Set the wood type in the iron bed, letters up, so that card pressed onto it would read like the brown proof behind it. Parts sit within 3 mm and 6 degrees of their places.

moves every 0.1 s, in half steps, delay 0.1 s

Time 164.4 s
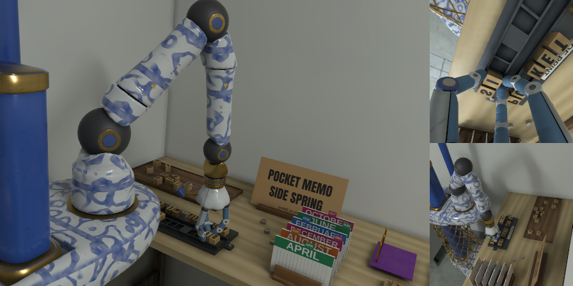C518 R509646494502600507553493585022t500464647i509505647m491505647e495503478

Rt500492500m499498500
Rt500492500i499499499m500498499
Rt500495500i501500500m501500499
Rt500499500i502501500m501502499
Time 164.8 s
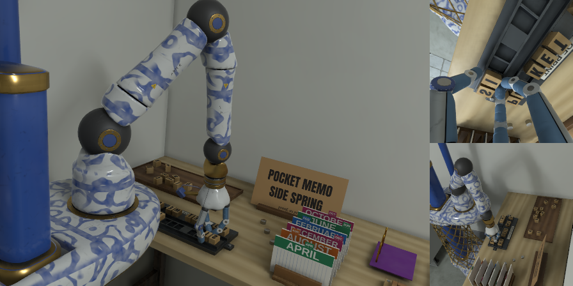C518 R509646495502600507553493585025t500455647i506504646m490503647e495503478

Rt500502500m502503499
Rm501502500
Ri501500500
Rm499499500
Rt500500499
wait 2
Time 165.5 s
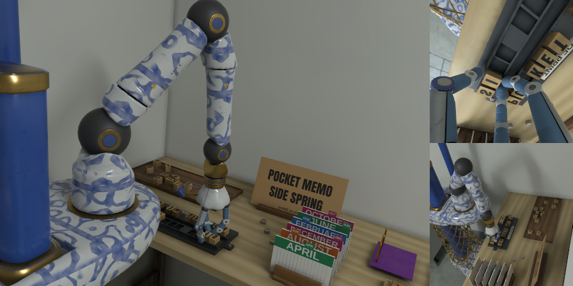C518 R509646494501600507553493585026t500457647i508505646m491505646e495503478

hold
R501498502
R501494504
R501478504500498500500
R497462508500494500500
R479456534497474499500
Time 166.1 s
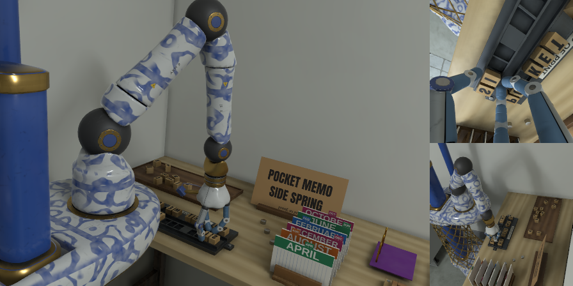C518 R509644495501600507552493585026t500457646i508505646m491505646e493502477

R459460567497452497500
R446476594497438497500
R441490602497434497500
R440498605499434496500
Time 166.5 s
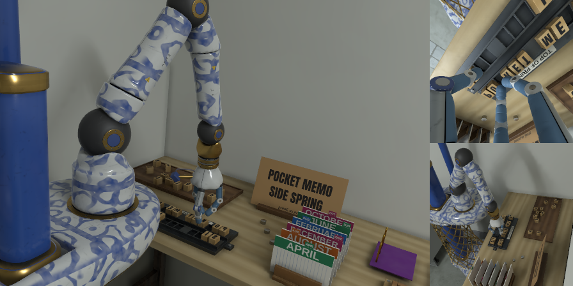C518 R502636507501600505525494597026t500457646i508505646m491505646e482497482

R438500605499436498500
R437498604499436498500
R437498604497434499500
R437498604497434499500
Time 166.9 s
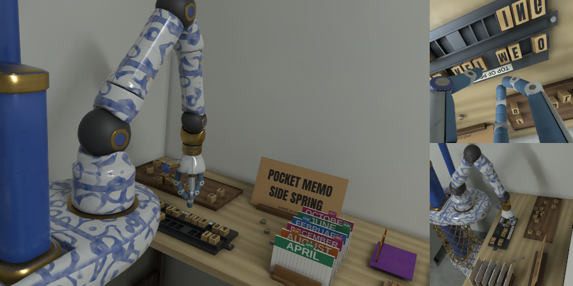C518 R489636529501600504478496597026t500457646i508505646m491505646e474499494

R440498605499436498500
R438498605499436498500
R437498604499434498500
R437498604499434498500
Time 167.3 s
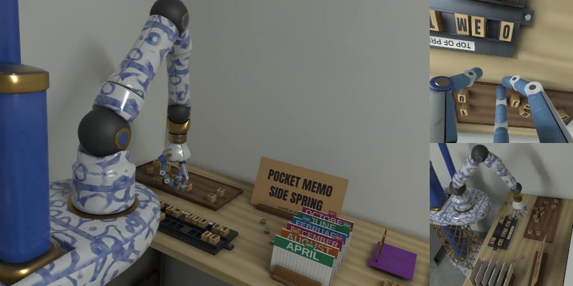C518 R476636550501600502435499576026t500457646i508505646m491505646e470504504

R439498603499434498500
R439498603499436498500
R439498603500436500500
R437498604500436500500
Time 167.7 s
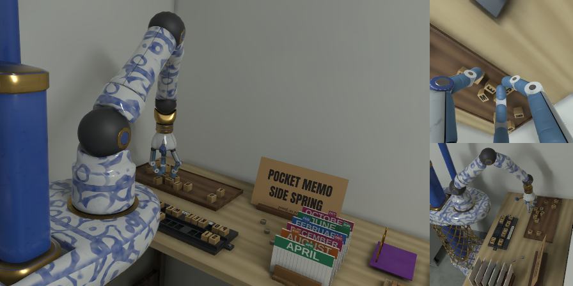C518 R463635572501600501407501538026t500457646i508505646m491505646e468514515

R439500603500436500500
R440502600500436500500
R444506594500440500500
R458512570500454500500
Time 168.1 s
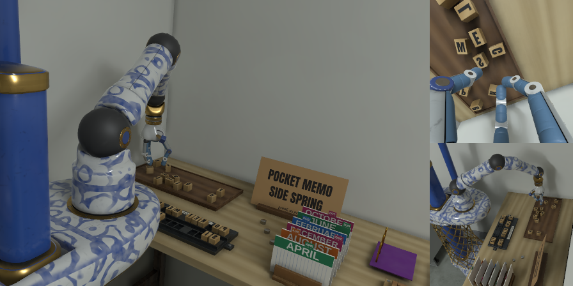C518 R450635593500600500400500491026t500457646i508505646m491505646e464528526

R474518544502470499500
R489512521503484501500
hold
hold
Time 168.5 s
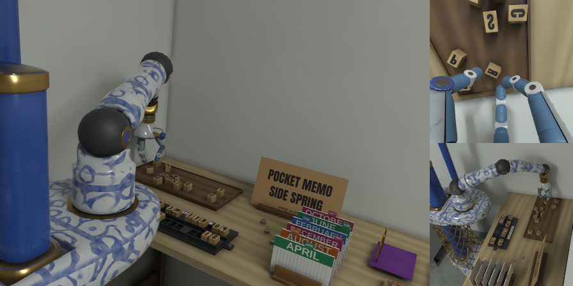C518 R443638604500600499406500467026t500457646i508505646m491505646e460540532

hold
R502512499
R502522499500498500500
R500528500
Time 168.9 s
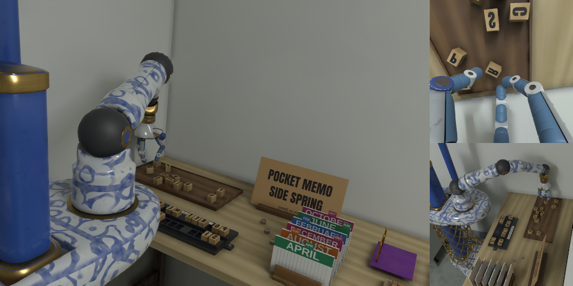C518 R443639604500600500406500467026t500457646i508505646m491505646e460541532

R500528500
R500526500
R500520500
R500514500
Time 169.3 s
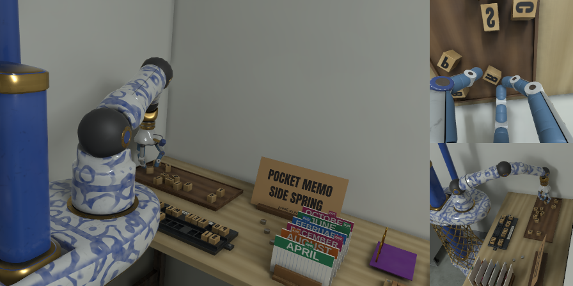C518 R443645604500600500406500466026t500457646i508505646m491505646e460544534

R502510499
hold
hold
hold
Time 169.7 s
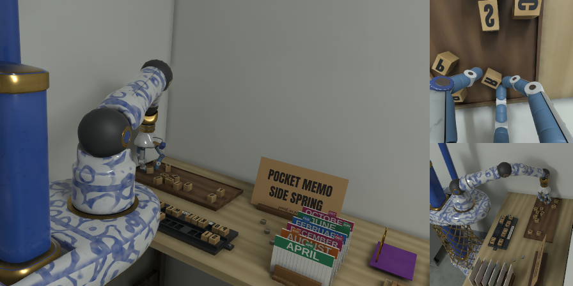C518 R444647604500600500406500466026t500457646i508505646m491505646e460546534

Rt500508500
hold
Rt500508500
Rt500505500
Rt500507500i500500501m501500501
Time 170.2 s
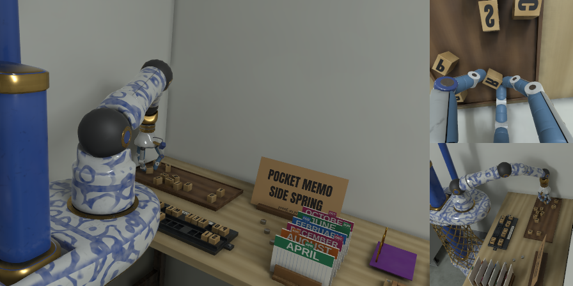C518 R444647604500600500406500466022t500464647i508505646m491505646e460546534

Rt500509499i501499501m501499501
Rt500510499i501498501
Rt500509498i500495500m502496499
Rt500508497i499493498m501493498
Rt500505497i499492497m500492497
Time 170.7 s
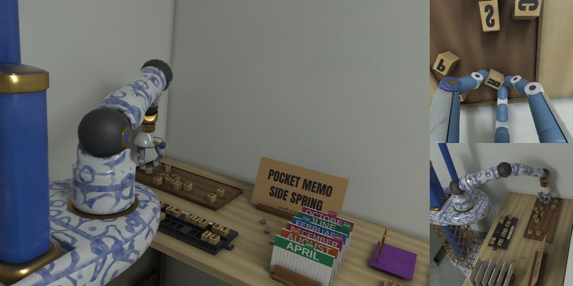C518 R444647604500600500406500466021t500467647i509507648m492507648e460546534

hold
R500500500
R500496500
R500478500
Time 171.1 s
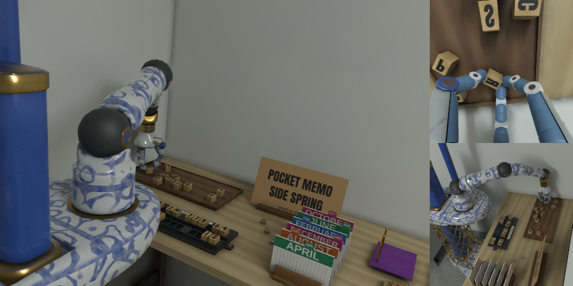C518 R444647604500600500406500466021t500464647i509504647m491504646e460546534

R500460496500504500500
R507444478499522498500
R514440458497542497500
R524456435497558497500
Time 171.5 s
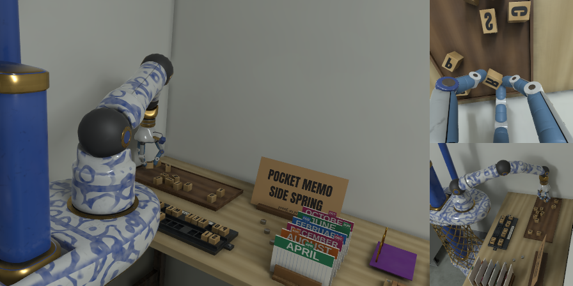C518 R444640603500600500404500472021t500464647i509504647m491504646e461539532

R530478418495566498500
R534492410494570496500
R533496408494570496500
R533498408496570495500
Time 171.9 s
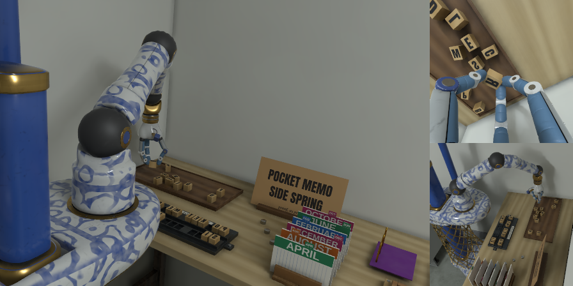C518 R450634587502600497401503516021t500464647i509504647m491504646e462523524

R533498408495570493500
R533498408495570493500
R533498408495570493500
R534498410495570493500
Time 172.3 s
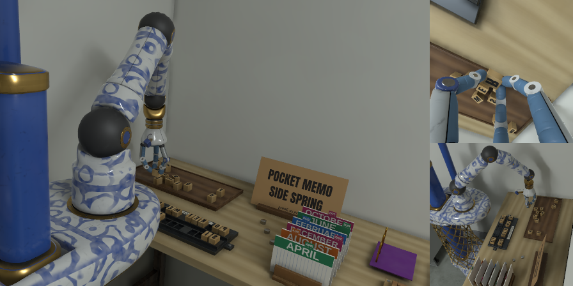C518 R457633568504600493422507562021t500464647i509504647m491504646e461512515

R534496410496570491500
R534496410496570491500
R533496408496570491500
R533498408498568490500
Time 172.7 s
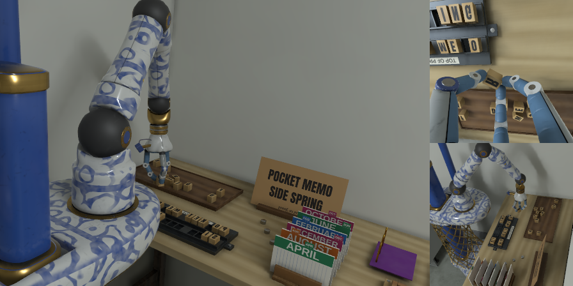C518 R464633549506599489463512592021t500464647i509504647m491504646e458504508

R532498411498568488500
R532498411498568488500
R532500411498568488500
R532510415499566487500
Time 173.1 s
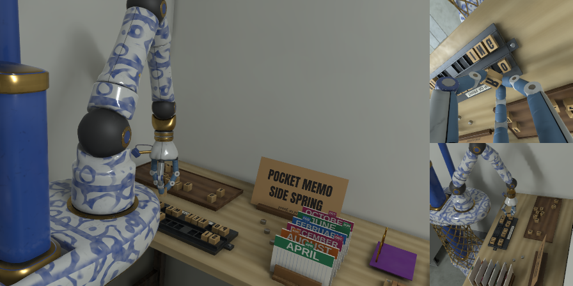C518 R471632530507599485513514598021t500464647i509504647m491504646e456499502

R528522423499560487500
R520534445498538490500
R510538470499516496500
R505526490
